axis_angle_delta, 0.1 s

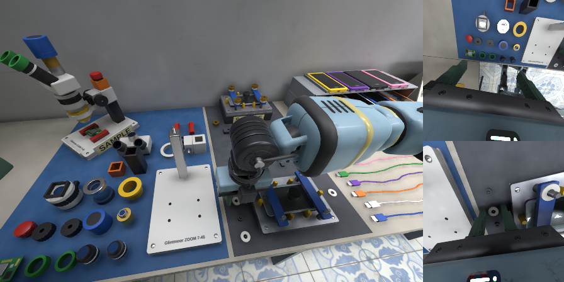R 405 -73 12, 0 1 -100, 11 -99 -1, 33. L 335 300 264, 1 1 -100, 0 -100 -1, 110. Base. Camera 223 -2 411, 71 -2 -71, -3 -100 0

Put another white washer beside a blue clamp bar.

right gripper: 1.5
left position: 0.0 0.0 0.0
